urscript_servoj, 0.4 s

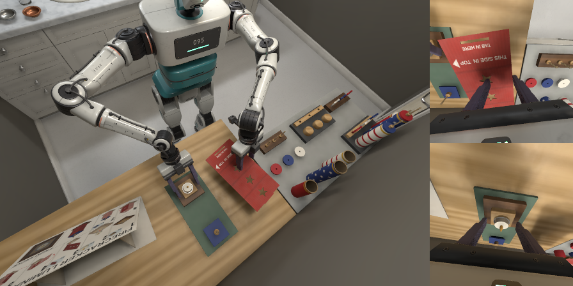R joints 101 56 -118 105 60 -46 58, 590 -275 916, 57 7 -82, -12 99 0, 84. L joints 102 -8 -108 44 99 -79 67, 622 -19 1000, 25 7 -97, -27 96 0, 65. Torso joints 382. Base. Camera 750 -334 1762, -31 29 -91, 49 86 10
servoj([1.7586, 0.9702, -2.0656, 1.8325, 1.0397, -0.8091, 1.0153]) # right
rq_move(88) # right
servoj([1.7857, -0.1372, -1.8805, 0.7745, 1.7239, -1.3853, 1.1677]) # left
rq_move(126) # left
set_torso([0.382])
set_base([0.000, 0.000, 0.0000])

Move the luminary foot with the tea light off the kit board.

servoj([1.7308, 0.9654, -2.0670, 1.8250, 1.0093, -0.7940, 1.0344]) # right
rq_move(168) # right
rq_move(134) # left
